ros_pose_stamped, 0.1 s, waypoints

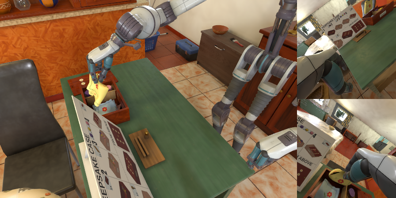R 841 -288 220, 21 -5 -98, 96 -20 22, 0, tips 21 53 154, 25 72 156, 9 56 79. L 552 329 105, 0 0 -100, -94 35 0, 33, tips 21 -21 153, 22 -95 154, 9 -54 93. Base. Camera 1061 368 695, -44 -60 -67, -81 59 0
right_pose: {position: {x: 0.8413, y: -0.2877, z: 0.2203}, orientation: {x: 0.770, y: 0.628, z: 0.069, w: 0.087}}
right_gripper: {position: 0.0000}
right_thumb: {thumb_x: 0.0214, thumb_y: 0.0530, thumb_z: 0.1536}
right_index: {index_x: 0.0246, index_y: 0.0724, index_z: 0.1562}
right_middle: {middle_x: 0.0086, middle_y: 0.0556, middle_z: 0.0788}
left_pose: {position: {x: 0.5523, y: 0.3288, z: 0.1054}, orientation: {x: -0.571, y: 0.821, z: 0.000, w: 0.001}}
left_gripper: {position: 0.0329}
left_thumb: {thumb_x: 0.0214, thumb_y: -0.0213, thumb_z: 0.1529}
left_index: {index_x: 0.0216, index_y: -0.0947, index_z: 0.1541}
left_middle: {middle_x: 0.0086, middle_y: -0.0544, middle_z: 0.0927}
base: {forward: 0.0000, left: 0.0000, turn_left: 0.000}

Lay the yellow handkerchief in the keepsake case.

right_pose: {position: {x: 0.8413, y: -0.2876, z: 0.2105}, orientation: {x: 0.769, y: 0.630, z: 0.069, w: 0.085}}
right_thumb: {thumb_x: 0.0222, thumb_y: 0.0673, thumb_z: 0.1487}
right_index: {index_x: 0.0261, index_y: 0.0562, index_z: 0.1509}
right_middle: {middle_x: 0.0086, middle_y: 0.0552, middle_z: 0.0790}
left_pose: {position: {x: 0.5521, y: 0.3287, z: 0.1057}, orientation: {x: -0.568, y: 0.823, z: -0.001, w: 0.000}}
left_gripper: {position: 0.0328}
left_thumb: {thumb_x: 0.0215, thumb_y: -0.0205, thumb_z: 0.1536}
left_index: {index_x: 0.0217, index_y: -0.0940, index_z: 0.1546}
left_middle: {middle_x: 0.0086, middle_y: -0.0544, middle_z: 0.0923}
base: {forward: 0.0003, left: -0.0002, turn_left: 0.000}
